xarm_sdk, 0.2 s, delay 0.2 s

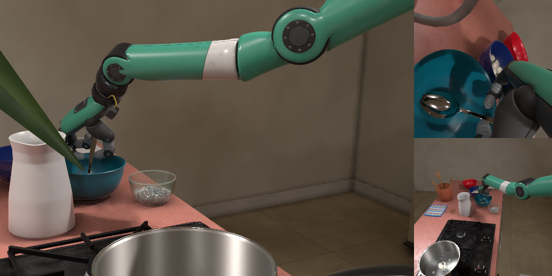R 617 -643 64, -33 -29 -90, 78 -62 -9, 12, tips 24 35 133, 26 81 135, 9 54 92. Camera 1001 580 425, -48 -85 -24, -87 49 2
arm.set_servo_cartesian([616.7, -643.4, 63.9, -174.5, 25.2, 54.2])
arm.set_gripper_position(86)
arm.move_thumb(23.8, 35.1, 133.2)
arm.move_index(25.9, 81.2, 135.4)
arm.move_middle(8.7, 53.9, 92.3)

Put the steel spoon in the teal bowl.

arm.set_servo_cartesian([602.5, -626.3, 132.3, -174.4, 25.2, 54.3])
arm.set_gripper_position(161)
arm.move_thumb(24.2, 29.3, 133.7)
arm.move_index(24.9, 86.5, 135.4)
arm.move_middle(8.7, 53.9, 92.4)
